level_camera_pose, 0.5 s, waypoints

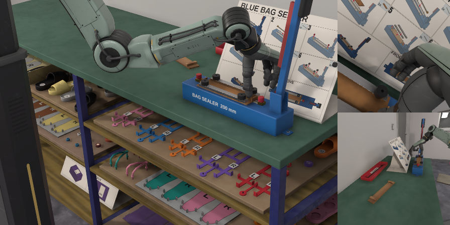R 229 703 1492, 0 100 1, 74 0 68, 71, tips 21 15 149, 31 105 150, 8 105 150, -14 48 80. Base. Camera 795, -2 46 89, 100 5 0
R557676623500600501574500568071t500500500i500500500m500500500r500500500 B500500500

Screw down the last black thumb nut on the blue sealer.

R557676622500600500573500568082t498490499 B500500499
